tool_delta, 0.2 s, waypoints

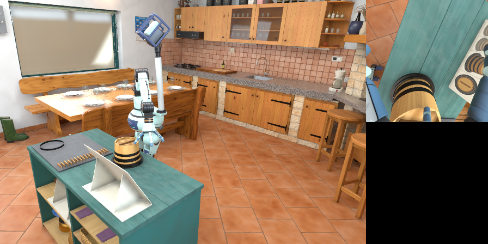R -195 725 1552, 9 95 -28, -74 -13 -66, 142, tips 0 -109 127, 95 55 129, -96 55 128. Base. Camera 897, 1 34 94, 100 -3 0

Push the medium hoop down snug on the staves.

R459510480499493495500t500500500i500500500m500500500 B500500500
